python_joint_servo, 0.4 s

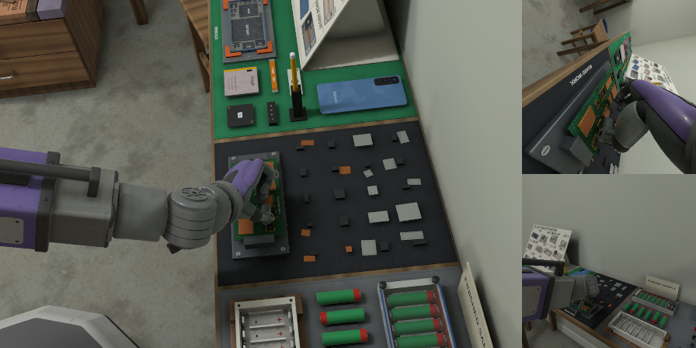R joints 14 67 54 59 -49 -140, 660 -27 25, 61 -10 -79, 20 98 3, 1, tips 17 32 103, 18 63 105, 6 34 76, -8 29 69, -17 31 61. Torso joints 698. Base. Camera 553 -608 908, 10 58 -81, 95 -30 -10
arm.servo_j([0.246, 1.172, 0.054, 1.037, -0.848, -2.436])
arm.gripper.move(0.001)
arm.move_thumb(0.017, 0.032, 0.103)
arm.move_index(0.018, 0.063, 0.105)
arm.move_middle(0.006, 0.034, 0.076)
arm.move_ring(-0.008, 0.029, 0.069)
arm.move_little(-0.017, 0.031, 0.061)
torso.move(0.698)
base.move(0.000, 0.000, 0.000)

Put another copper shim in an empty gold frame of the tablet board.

arm.servo_j([0.251, 1.180, 0.057, 1.031, -0.877, -2.445])
arm.gripper.move(0.000)
arm.move_thumb(0.018, 0.034, 0.103)
arm.move_index(0.019, 0.058, 0.103)
arm.move_ring(-0.009, 0.029, 0.068)
arm.move_little(-0.016, 0.031, 0.063)
